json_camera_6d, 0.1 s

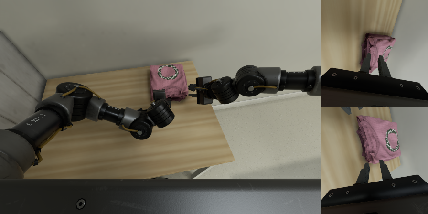R 145 -77 718, -37 -10 92, -9 -99 -14, 30. L -5 -42 707, -3 -31 95, -5 -95 -31, 22. Base. Head 0 58. Camera 697, 0 -53 -85
{"right": {"position": [0.145, -0.077, 0.718], "rotation": [-0.923, 0.138, -0.360, -0.093, -0.986, -0.140], "gripper": 0.030}, "left": {"position": [-0.005, -0.042, 0.707], "rotation": [-0.998, 0.057, -0.011, -0.051, -0.949, -0.311], "gripper": 0.022}, "base": [0.000, 0.000, 0.000], "head": [0.000, 1.012]}

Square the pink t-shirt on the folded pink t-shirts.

{"right": {"position": [0.151, -0.077, 0.710], "rotation": [-0.922, 0.134, -0.364, -0.090, -0.987, -0.136], "gripper": 0.070}, "left": {"position": [-0.010, -0.041, 0.698], "rotation": [-0.999, 0.052, 0.013, -0.053, -0.954, -0.297], "gripper": 0.062}, "base": [0.000, 0.000, 0.000], "head": [0.000, 1.012]}
